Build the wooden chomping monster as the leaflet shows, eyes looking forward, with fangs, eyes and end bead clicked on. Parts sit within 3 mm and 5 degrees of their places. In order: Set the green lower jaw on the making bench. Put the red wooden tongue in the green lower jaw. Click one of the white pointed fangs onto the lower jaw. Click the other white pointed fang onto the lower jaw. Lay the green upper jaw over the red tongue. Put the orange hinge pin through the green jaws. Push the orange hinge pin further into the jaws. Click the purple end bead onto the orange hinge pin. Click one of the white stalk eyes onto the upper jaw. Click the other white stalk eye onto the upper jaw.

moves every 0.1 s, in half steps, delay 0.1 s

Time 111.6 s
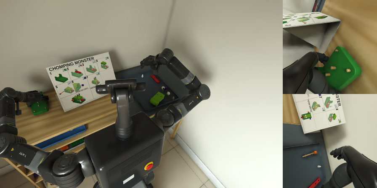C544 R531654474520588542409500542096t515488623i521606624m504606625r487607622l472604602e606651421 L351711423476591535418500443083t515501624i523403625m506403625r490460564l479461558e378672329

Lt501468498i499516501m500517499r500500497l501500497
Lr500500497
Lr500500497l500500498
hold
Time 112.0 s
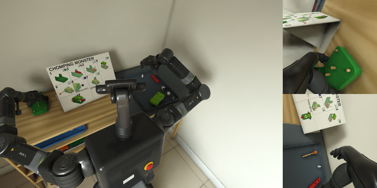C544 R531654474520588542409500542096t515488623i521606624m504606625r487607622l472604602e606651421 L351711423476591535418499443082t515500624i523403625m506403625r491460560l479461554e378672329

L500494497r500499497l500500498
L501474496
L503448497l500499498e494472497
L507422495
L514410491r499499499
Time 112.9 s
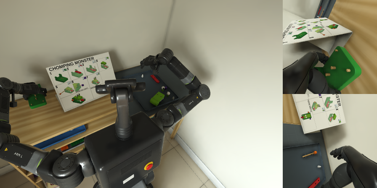C544 R531654474520588542409500542096t515488623i521606624m504606625r487607622l472604602e606651421 L356689421475590535417499444082t515500624i524403625m506403625r490459556l478459551e375663325

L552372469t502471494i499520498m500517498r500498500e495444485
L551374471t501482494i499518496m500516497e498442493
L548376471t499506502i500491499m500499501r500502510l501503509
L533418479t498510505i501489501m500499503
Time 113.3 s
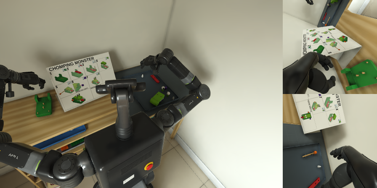C544 R531654474520588542409500542096t515488623i521606624m504606625r487607622l472604602e606650421 L364667416475590535418499443025t517465621i523424626m506425624r490457556l478458551e374652322

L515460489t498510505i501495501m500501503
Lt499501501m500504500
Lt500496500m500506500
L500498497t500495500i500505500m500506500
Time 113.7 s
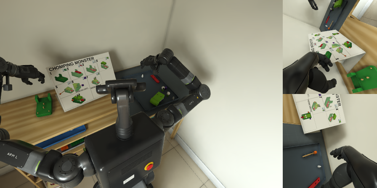C544 R531654474520588542409500542096t515488623i521606624m504606625r487607622l472604602e605651421 L370654413475591535418499443032t515471625i524419626m506428626r490460566l479461560e374648322

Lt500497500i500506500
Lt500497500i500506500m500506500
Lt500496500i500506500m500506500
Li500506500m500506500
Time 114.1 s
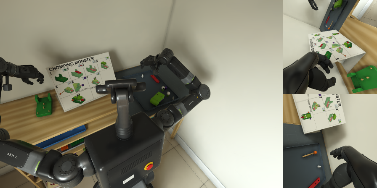C544 R531654474520588542409500542096t515488623i521606624m504606625r487607622l472604602e606651421 L370654413476591535417500443020t515467624i524427626m506435626r490460566l479461560e374648322

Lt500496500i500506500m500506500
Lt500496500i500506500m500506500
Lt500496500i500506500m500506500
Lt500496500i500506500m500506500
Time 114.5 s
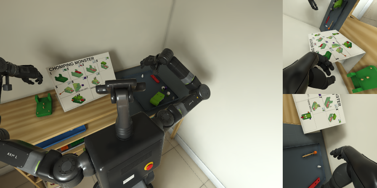C544 R531654474520588542409500542096t515488623i521606624m504606625r487607622l472604602e606651421 L369654413476591535417500443008t515462625i524435626m506443626r490460566l479461560e374648322

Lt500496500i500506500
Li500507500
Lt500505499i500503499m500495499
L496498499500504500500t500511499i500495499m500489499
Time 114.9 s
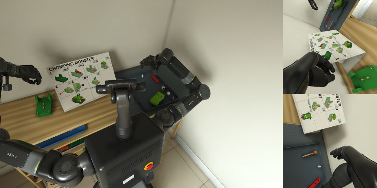C544 R531654474520588542409500542096t515488623i521606624m504606625r487607622l472604602e606651421 L369654413476591535417500444000t515458625i524441626m506448626r490460566l479461560e374648322

L492510500500508500500t500516500i500488500m500484500
L483550504500512500500t500518500i500483500m500482500
L478594507500516500500t500519500i500482500m500482500
L472626507501520499500t500519500i500482500m500483500
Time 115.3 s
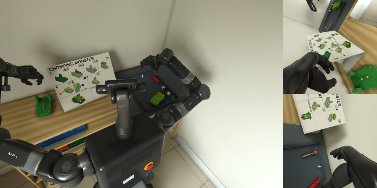C544 R531654474520588542409500542096t515488623i521606624m504606625r487607622l472604602e606650421 L368657414477591536415499447025t515473624i524433625m506432626r490460566l479461560e374649323

L473630508501522499500t500519500i500483500m500483500
L478618507501518499500t500518500i500483500m500483500e503548506
L485598508500514500500t500518500i500483500m500482500
L489576506500508500500t500516499i500485499m500484500
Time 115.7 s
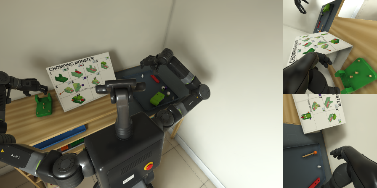C544 R531654474520588542409500542096t515488623i521606624m504606625r487607622l472604602e606651421 L363681416483591539409501459071t515496625i524410626m506410626r490460566l479461560e375661323

L496558507
L499532504
L500510500i500499500
hold
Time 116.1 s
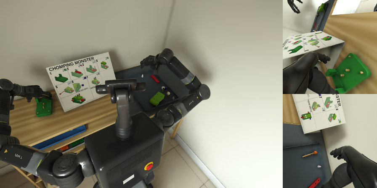C544 R531654474520588542409500542096t515488623i521606624m504606625r487607622l472604602e606651421 L362693417485591539407501462096t515512623i524395624m506394626r490460566l479461560e375665325

hold
hold
hold
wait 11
L500518503
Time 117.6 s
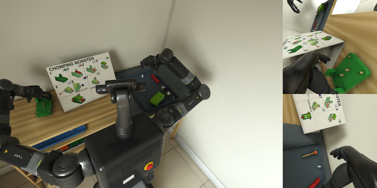C544 R531654474520588542409500542096t515488623i521606624m504606625r487607622l472604602e606651421 L362693417485591539408501462096t515512623i524396625m506394626r490460566l479461560e375665325

L499540507501502501500
L499560510
L498560511
L499554510
